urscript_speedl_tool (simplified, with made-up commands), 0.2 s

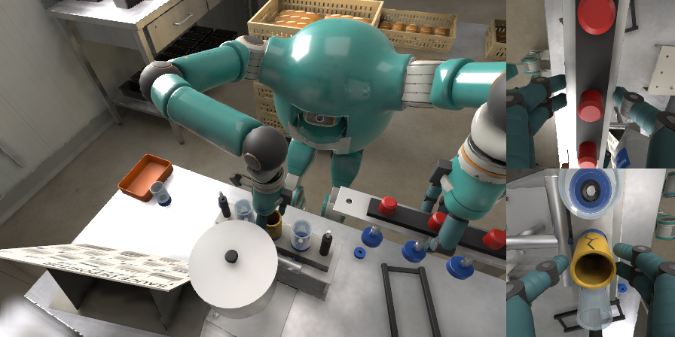R -8 565 310, 0 100 0, 42 0 91, 48, tips 0 -33 145, 12 32 147, -12 33 147. L 238 408 202, 1 100 0, -43 0 -90, 45, tips 0 31 145, 12 -31 146, -12 -31 147. Base. Camera 765, -7 77 63, 100 9 0

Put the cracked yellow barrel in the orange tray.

right: speedl(in_tool([0.000, 0.000, 0.000, 0.00, 0.00, 0.00]), a=5)
right: rq_move(174)
right: set_thumb([0.000, 0.014, 0.000])
right: set_index([0.000, -0.014, 0.000])
right: set_middle([0.000, -0.014, 0.000])
left: speedl(in_tool([-0.003, -0.002, -0.001, 0.00, 0.00, 0.00]), a=5)
left: rq_move(193)
left: set_thumb([0.000, 0.000, 0.000])
left: set_index([0.000, 0.000, 0.000])
left: set_middle([0.000, 0.000, 0.000])
set_base([0.000, 0.000, 0.00])
